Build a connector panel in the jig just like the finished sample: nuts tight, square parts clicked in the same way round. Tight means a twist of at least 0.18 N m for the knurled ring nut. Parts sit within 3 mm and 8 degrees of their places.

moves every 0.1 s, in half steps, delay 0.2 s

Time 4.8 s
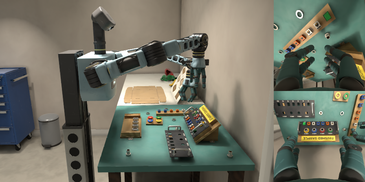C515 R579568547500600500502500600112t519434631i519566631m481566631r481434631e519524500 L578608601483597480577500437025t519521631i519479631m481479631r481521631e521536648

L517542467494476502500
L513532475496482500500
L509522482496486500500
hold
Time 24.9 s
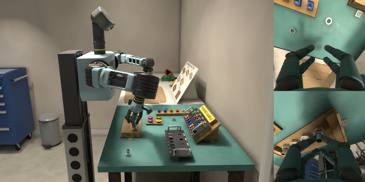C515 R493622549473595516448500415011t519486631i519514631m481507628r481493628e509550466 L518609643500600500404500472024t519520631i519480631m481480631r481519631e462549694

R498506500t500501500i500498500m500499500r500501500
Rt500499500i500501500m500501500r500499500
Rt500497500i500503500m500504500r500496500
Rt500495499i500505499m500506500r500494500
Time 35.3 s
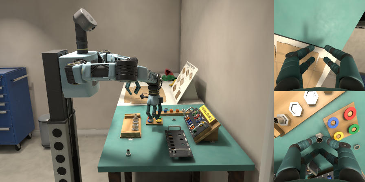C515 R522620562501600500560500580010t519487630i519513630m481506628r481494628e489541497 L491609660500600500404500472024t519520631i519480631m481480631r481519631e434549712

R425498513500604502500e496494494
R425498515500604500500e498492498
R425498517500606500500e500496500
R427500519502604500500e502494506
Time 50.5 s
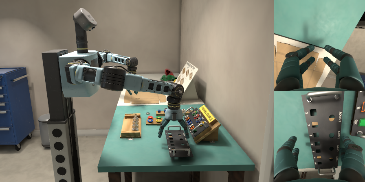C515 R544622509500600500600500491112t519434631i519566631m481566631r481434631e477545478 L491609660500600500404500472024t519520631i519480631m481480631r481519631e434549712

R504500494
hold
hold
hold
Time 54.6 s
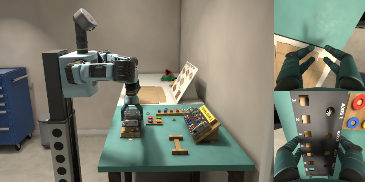C515 R491621566501600499600499499093t519445632i519555633m481555633r481445633e487541493 L491609661500600500404500472024t519520631i519480631m481480631r481519631e434549712

hold
R498502498
hold
hold
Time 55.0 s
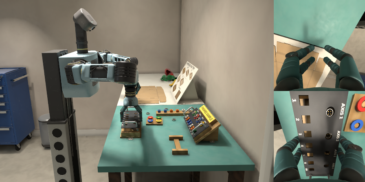C515 R491623566500600500600500499093t519445632i519555633m481555633r481445633e488543494 L491609660500600500404500472024t519520631i519480631m481480631r481519631e434549712

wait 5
R498500500
R498504498
R498510498
R498514498
R498516498
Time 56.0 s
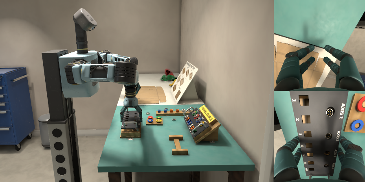C515 R491623566500600500600500499093t519445632i519555633m481555633r481445633e488543494 L491609660500600500404500472024t519520631i519480631m481480631r481519631e434549712

R496516498
R496516498
R498516498
R498512498
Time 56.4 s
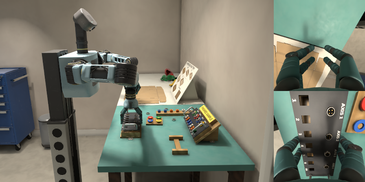C515 R491626566500600500600500499093t519445632i519555633m481555633r481445633e488544495 L491609660500600500404500472024t519520631i519480631m481480631r481519631e434549712

R498508498
R498504500
hold
hold
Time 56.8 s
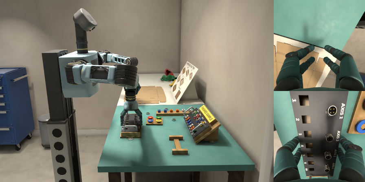C515 R491628566500600500600500499093t519445632i519555633m481555633r481445633e489546495 L491609660500600500404500472024t519520631i519480631m481480631r481519631e434549712

hold
R498500498t500514502i500478502m500478502r500522502
Rt500501500i500501500m500501500r500501500
Rt500498500i500502500m500502500r500498500
Rt500496500i500503500m500503500r500496500
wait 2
Rt500498500
Rt500498500i500502500m500502500r500499500
Rt500497499i500503499m500503499r500498499
R498496498m500503499r500497499
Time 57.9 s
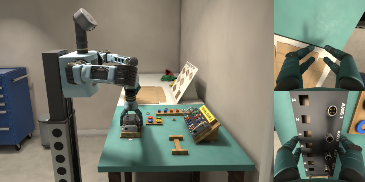C515 R491629566500600500600500499104t519439632i519560632m481559632r481440632e489546495 L491609660500600500404500472024t519520631i519480631m481480631r481519631e434549712

R498488498i500502499
R498480500t500499500
R502470500500498500500
R506462502498494500500
R514458507496490500500t500512500i500489500m500489500r500511500
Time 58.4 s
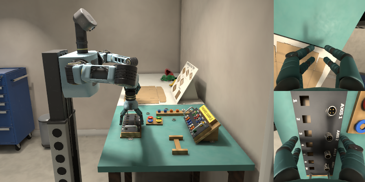C515 R491627566501600500600499499109t519437631i519562631m481562632r481438632e489545495 L491609660500600500404500472024t519520631i519480631m481480631r481519631e434549712

R522460511494484502500e507472518
R533468515492476500500t500511499i500489499m500490499r500510499
R543478520488470499500t500510499i500490499m500490499r500509499
R551488524488464497500t500511500i500489500m500490500r500510500
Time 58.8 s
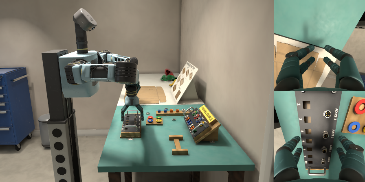C515 R493621567500600498600500504093t519446632i519555632m481555632r481445632e489542496 L491609660500600500404500472024t519520631i519480631m481480631r481519631e434549712

R555494526486462497500t500513500i500488500m500488500r500511500
R559496526486460495500t500513500i500488500m500488500r500511500
R561498527486460495500t500512500i500488500m500489500r500511500
R561498529488460494500t500505500i500489500m500489500r500511500
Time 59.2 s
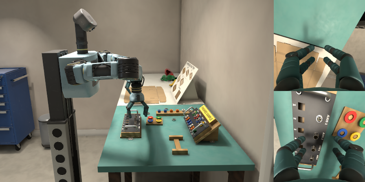C515 R501618571502600492598500522068t519459631i519543631m481544631r481456631e492540503 L491609661500600500404500472024t519520631i519480631m481480631r481519631e434550712

R561496529488460494500t500504500i500495500m500495500r500505500
R561496529488460492500i500496500m500495500r500505500
R561496529488460490500t500503499i500496499m500497499r500504499e508494554
R563496529488460490500t500508499i500488498m500488498r500512498e506494552
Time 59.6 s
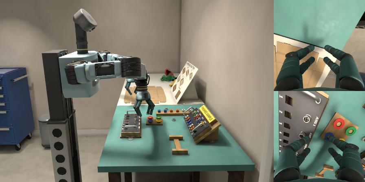C515 R511618576506599485590501543046t519469631i519531631m481532631r481467631e494540512 L491609661500600500404500472024t519520631i519480631m481480631r481519631e434550712

R563496531488460490500t500502500i500496499m500496499r500504499e504494552
R561496531488460490500t500499500i500502500m500501500r500500501
R559500528490462490500t500496501i500505501r500496501
R553504526492464490500
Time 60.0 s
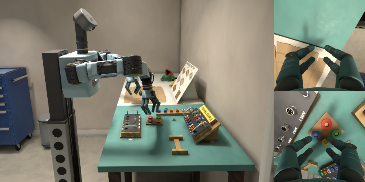C515 R522618581515597481578501563033t519475630i519524630m481525630r481475630e495539521 L491609661500600500404500472024t519520631i519480631m481480631r481519631e434549712

R545512522494470490500
R533520515496476492500
R522526511498484494500
R512526506498490496500
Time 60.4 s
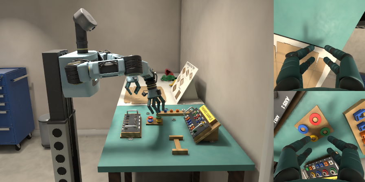C515 R531618585523595479564501577041t519471631i519529631m481529631r481471631e495540528 L491609661500600500404500472024t519520631i519480631m481480631r481519631e434549712

R508522504500494496500
R504514500
hold
hold
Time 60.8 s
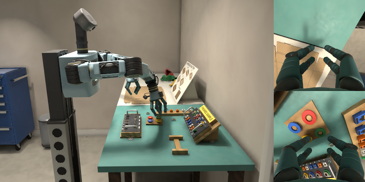C515 R535622587527594480558501582042t519471631i519529631m481529631r481471631e495543531 L491609661500600500404500472024t519520631i519480631m481480631r481519631e434549712

R498500498
hold
hold
R498506498
R500512498
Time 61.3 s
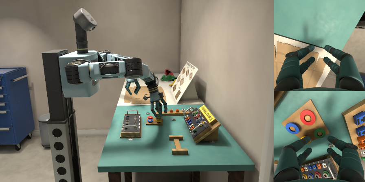C515 R535623587528594480557500582042t519471631i519529631m481529631r481471631e495544531 L491609661500600500404500472024t519520631i519480631m481480631r481519631e434549712

R500522498
R500528498
R498526498
R498518498
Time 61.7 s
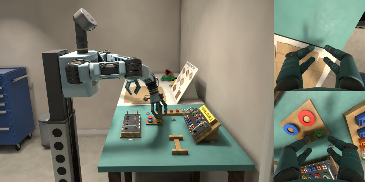C515 R535626587528594480557500582042t519471631i519529631m481529631r481471631e495545531 L491609661500600500404500472024t519520631i519480631m481480631r481519631e434549712

R498508498
R498504498t500506500i500494500m500495500r500506500
Rt500502500i500498500m500499500r500502500
Rt500506499i500491498m500492499r500509498
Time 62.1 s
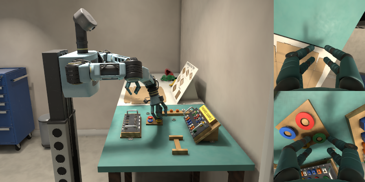C515 R535629587528594480557500582042t519471631i519529631m481529631r481471631e495547532 L491609661500600500404500472024t519520631i519480631m481480631r481519631e434549712

Rt500511497i500484495m500484496r500516495
Rt500514496i500480494m500479494r500521494
Rt500510497i500485496m500487496r500513496
Rt500511497i500484496m500492498r500508498
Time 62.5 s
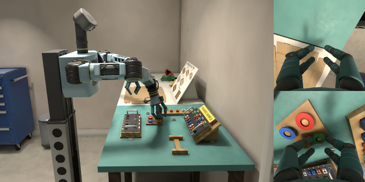C515 R535629587528594480557500582029t519477630i519522630m481518629r481482629e495547532 L491609661500600500404500472024t519520631i519480631m481480631r481519631e434549712

R498494498t500507499i500490498m500503502r500497502
R498486498t500506499i500492498m500506503r500494503
R496472498i500491498
R492460498500504500500e500476498
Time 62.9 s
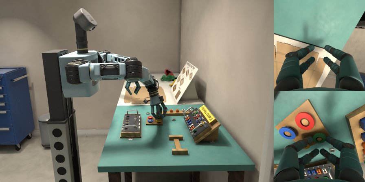C515 R535629587528594480557500582029t519477630i519522631m481510627r481491627e495547532 L491609661500600500404500472024t519520631i519480631m481480631r481519631e434549712

R478448493500512500500e500466496
R458442488500524500500
R431446479500542500500i500489497m500499500r500501500
R401456472500560500500t500507498i500487496m500497499r500503499
